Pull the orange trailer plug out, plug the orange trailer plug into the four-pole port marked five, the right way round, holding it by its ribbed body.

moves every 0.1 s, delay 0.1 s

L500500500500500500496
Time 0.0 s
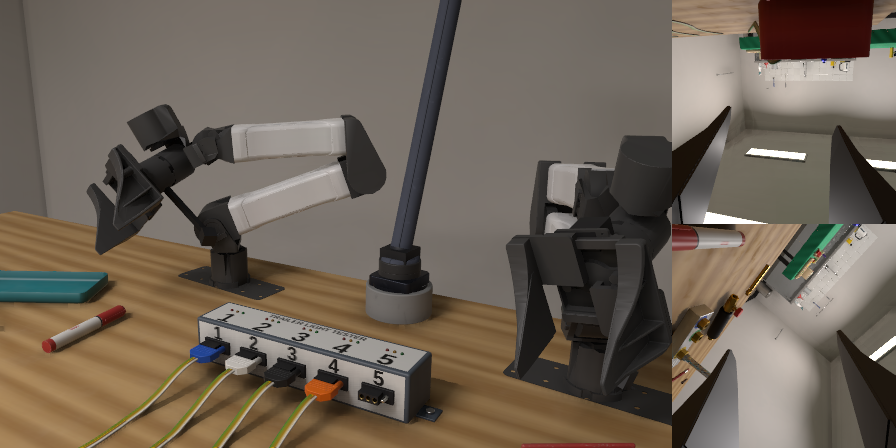C515 R417564459455529416557437448075 L545566367433530432565479427075

L495501503504498498500
L493501504
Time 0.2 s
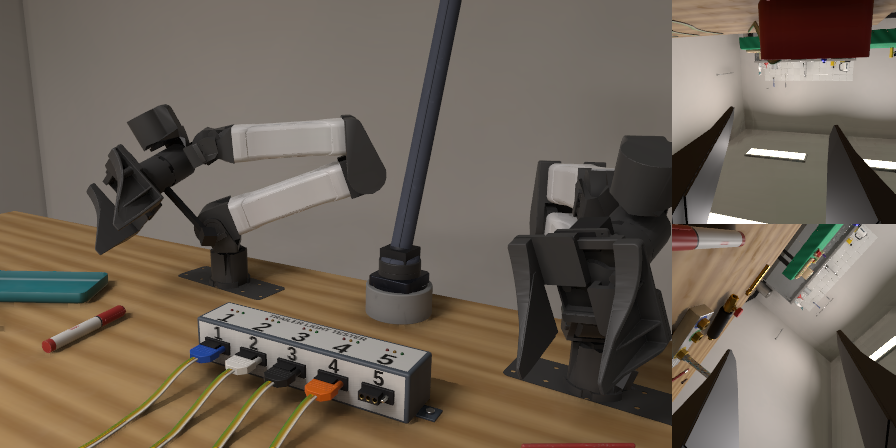C515 R417564459455529416557437448075 L545567367433530432565479427071

hold
L499499500501499499500
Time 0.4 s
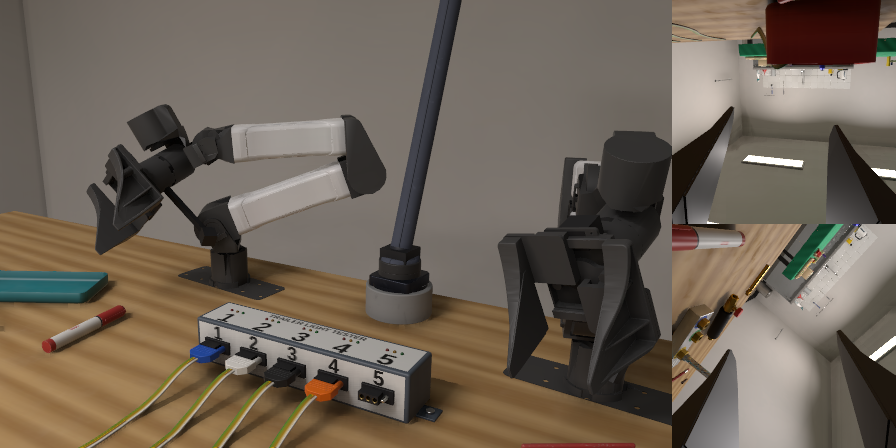C515 R417564459455529416557437448075 L543567368434533432565480427071

hold
L500499500
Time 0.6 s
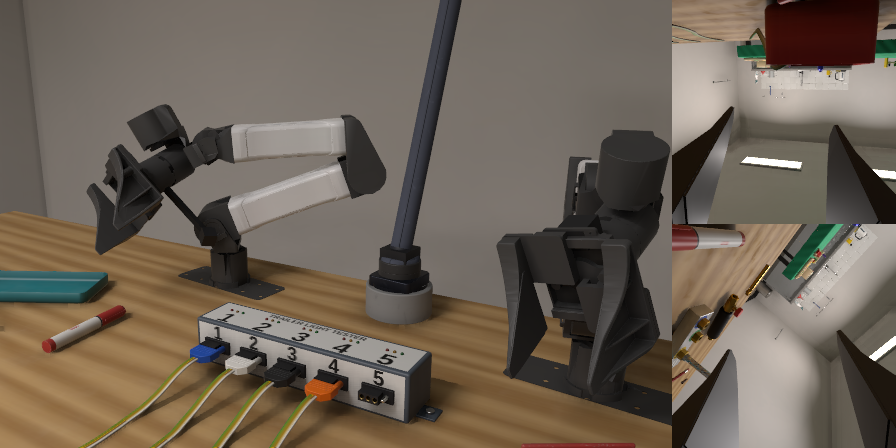C515 R417564459455529416557437448075 L543567368435534432566480427071

L500499500500500500497
L494498499
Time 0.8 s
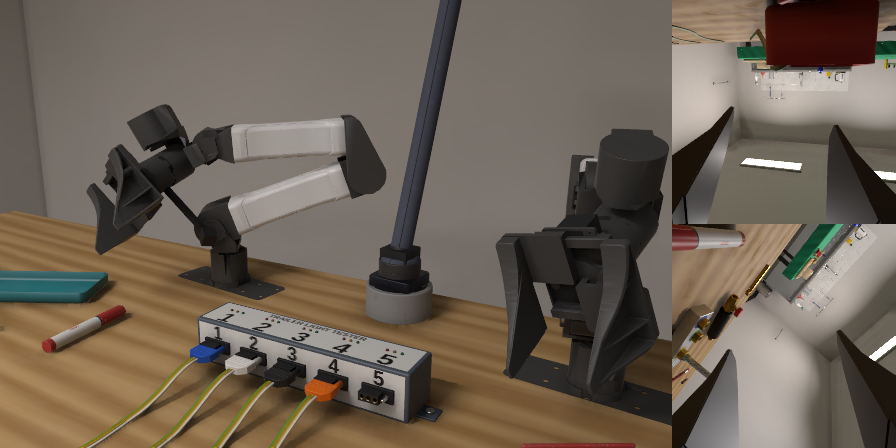C515 R417564459455529416557437448075 L543567368435534432566480427071

L484495496501499500496
L470494497505498498500
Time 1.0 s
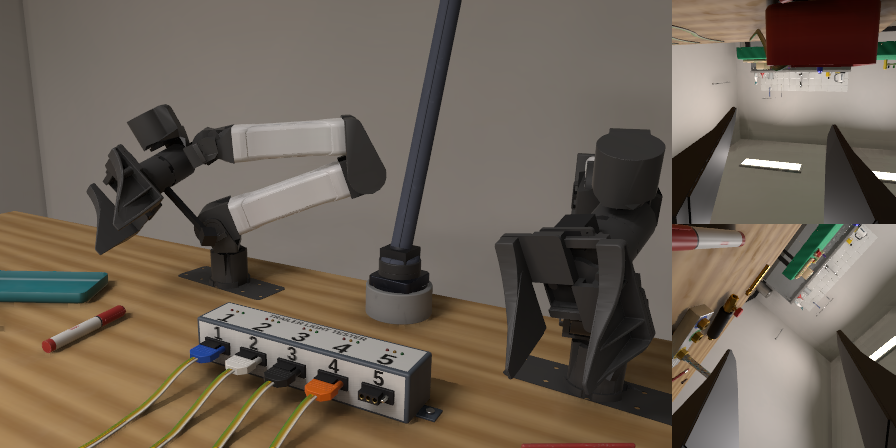C515 R417564459455529416557437448075 L542567367435535432566480427064

L457494501508496496497
L451496510513493493500
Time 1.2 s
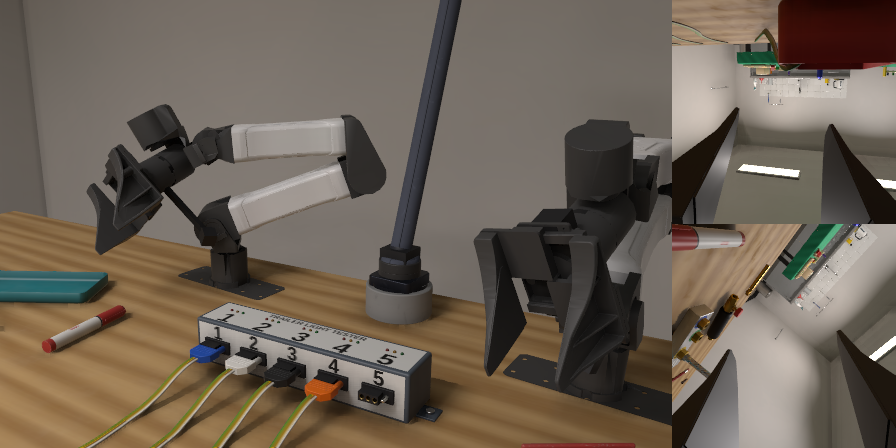C515 R417564459455529416557437448075 L532565367438541433567483427061

L450500518518491490497
L451505525522490488500
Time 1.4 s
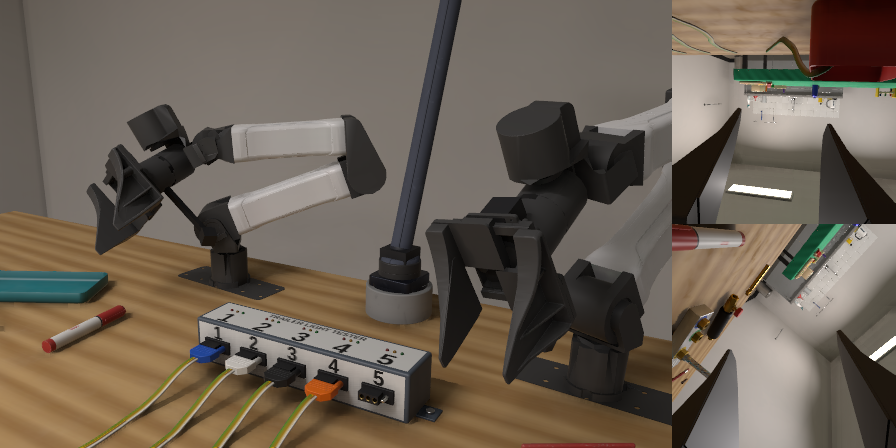C515 R417564459455529416557437448075 L525565369443549434569486429058

L454510530526488486497
L458515534528488484500
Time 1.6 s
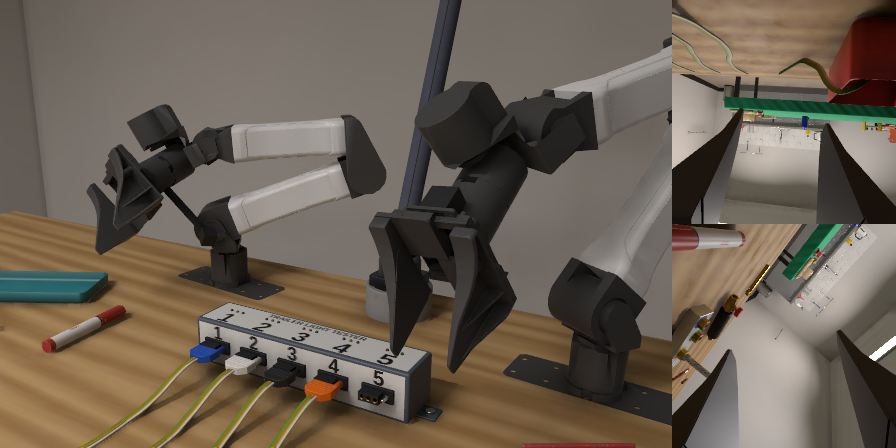C515 R417564459455529416557437448075 L513566376454567442575494434055

L460517536528487483496
L463520537526488484500
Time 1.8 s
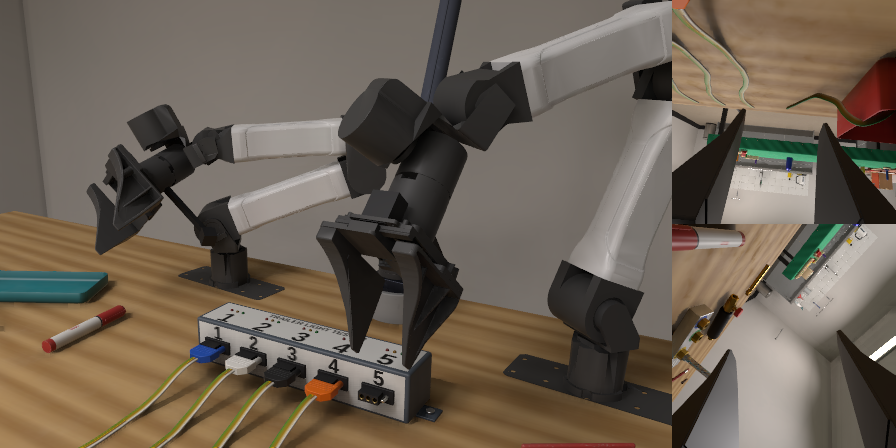C515 R417564459455529416557437448075 L506568381464578450578497438051

L467524537524489487497
L476524531518492490500
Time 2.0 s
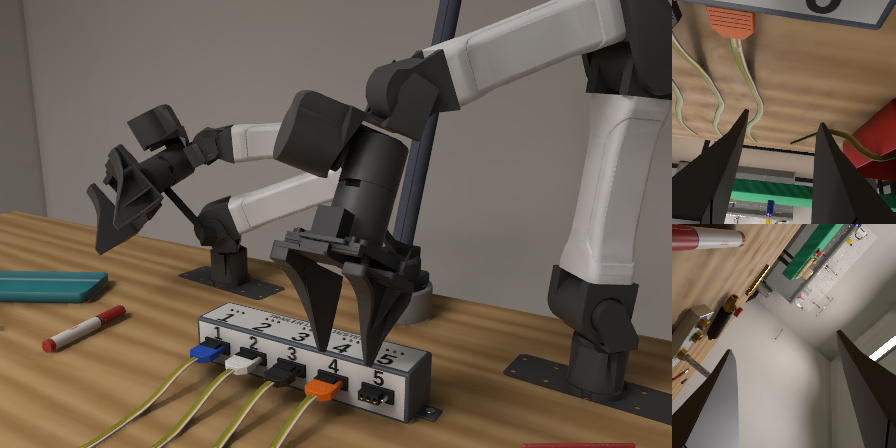C515 R417564459455529416557437448075 L499572388475589462583499444048

L484520520511495494500
L492513511505498497500
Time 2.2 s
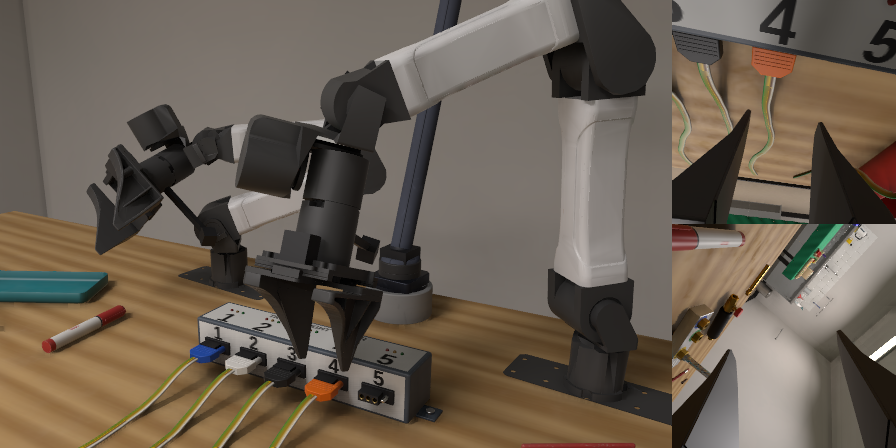C515 R417564459455529416557437448075 L494577393483594471586500449048

hold
hold
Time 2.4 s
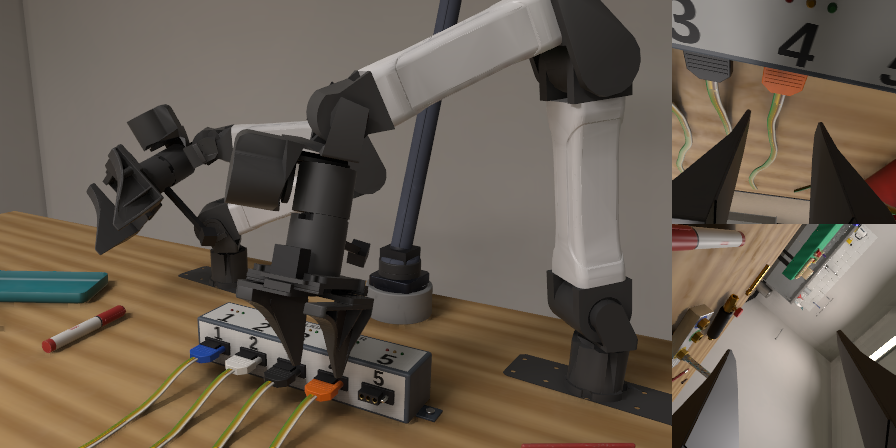C515 R417564459455529416557437448075 L494579395484595473586500450048

L498502501
L499508504
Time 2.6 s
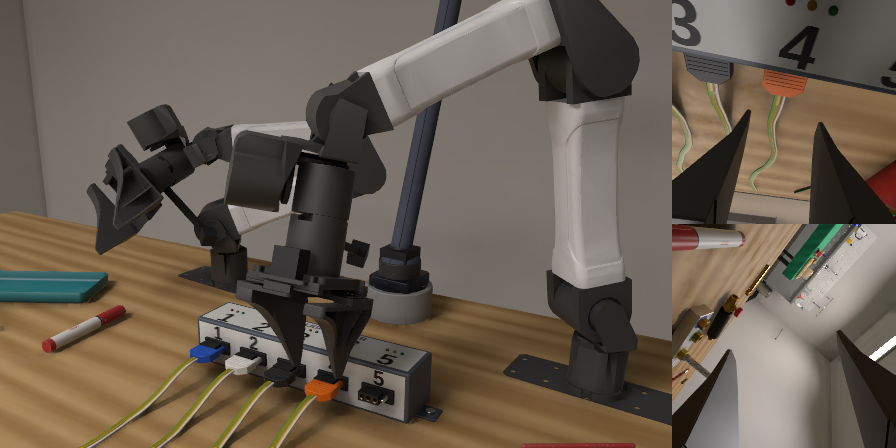C515 R417564459455529416557437448075 L493579395485595473586500450048

L501516507
L503523508501501499500
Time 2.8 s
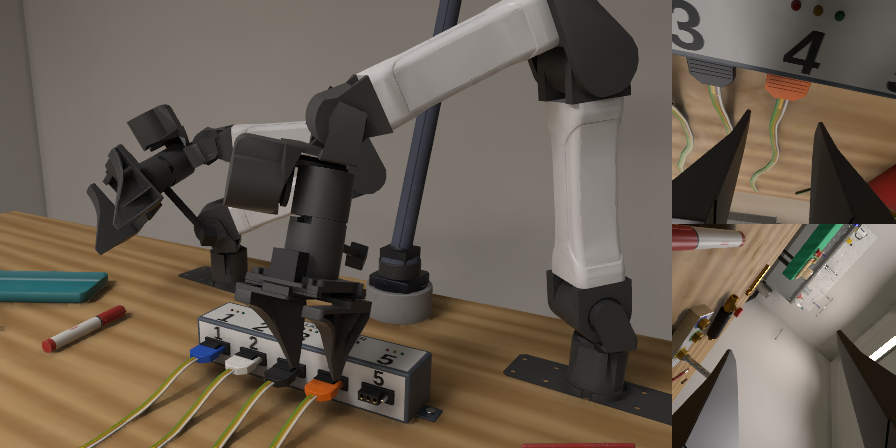C515 R417564459455529416557437448075 L493581396484595473586500450048

L503525507501500499496
L502520505
